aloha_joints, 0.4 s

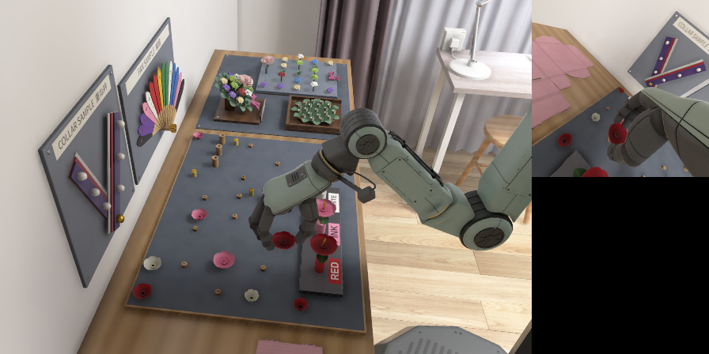R joints -31 7 127 4 -95 -5, 477 281 134, 2 1 -100, 79 61 2, 41, tips 19 25 149, 31 84 150, 8 85 149, -13 51 68. Torso joints 619. Base. Camera 204 868 809, 37 -68 -63, -86 -50 4
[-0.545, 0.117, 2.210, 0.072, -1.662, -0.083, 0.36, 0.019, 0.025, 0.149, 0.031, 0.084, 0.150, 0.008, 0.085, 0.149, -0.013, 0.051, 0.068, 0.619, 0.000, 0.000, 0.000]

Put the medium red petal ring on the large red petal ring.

[-0.515, 0.039, 2.439, 0.076, -1.826, -0.075, 0.23, 0.020, 0.033, 0.147, 0.030, 0.080, 0.149, 0.008, 0.082, 0.149, -0.013, 0.051, 0.068, 0.619, 0.000, 0.000, 0.000]
